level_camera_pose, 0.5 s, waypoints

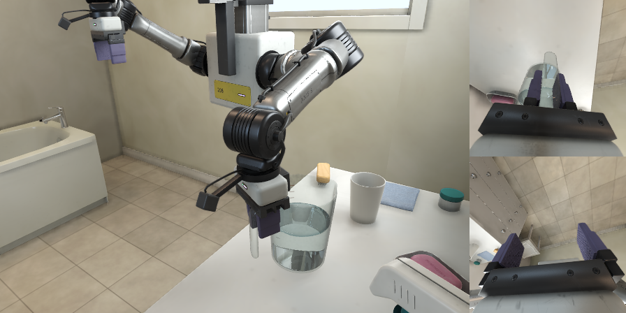R -350 115 982, 0 100 0, -65 0 76, 94. L 40 347 498, 9 99 4, -40 0 92, 22. Camera 461, -1 40 92, 100 3 0
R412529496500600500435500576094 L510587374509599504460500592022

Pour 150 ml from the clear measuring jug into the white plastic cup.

R412529495 L510584376510599504460500592000
